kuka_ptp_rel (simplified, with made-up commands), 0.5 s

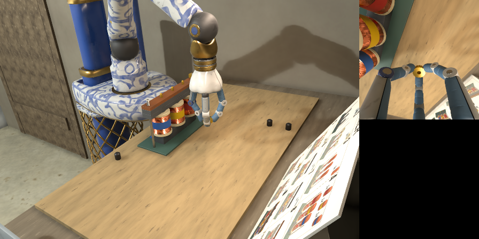R joints 33 33 32 96 -20 57 -1, 537 -83 98, 0 0 -100, 99 12 0, 21, tips 0 -18 145, 16 9 145, -16 9 146. Torso joints 532. Base. Camera 1045 -655 498, -66 60 -46, 70 71 -9

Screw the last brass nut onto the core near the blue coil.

PTP_REL {A1 16.62, A2 -5.85, A3 14.23, A4 0.85, A5 -0.76, A6 8.17, A7 -50.03}
GRIP(5.6)
